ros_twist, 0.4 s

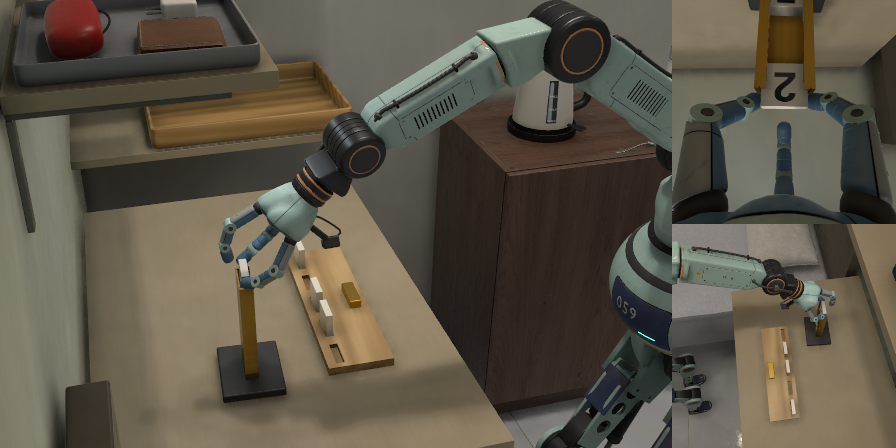R 766 -123 1035, 69 -18 -70, 54 77 34, 43, tips 0 -36 146, 30 19 147, -15 9 142. Camera 1110 960 1729, -37 -79 -49, -90 43 -1

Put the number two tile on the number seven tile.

twist: {linear: {x: 0.000, y: 0.000, z: 0.000}, angular: {x: 0.00, y: 0.00, z: 0.00}}
gripper: {position: 0.068}
thumb: {thumb_x: 0.000, thumb_y: -0.023, thumb_z: 0.000}
index: {index_x: 0.019, index_y: 0.010, index_z: 0.001}
middle: {middle_x: -0.046, middle_y: 0.024, middle_z: 0.010}
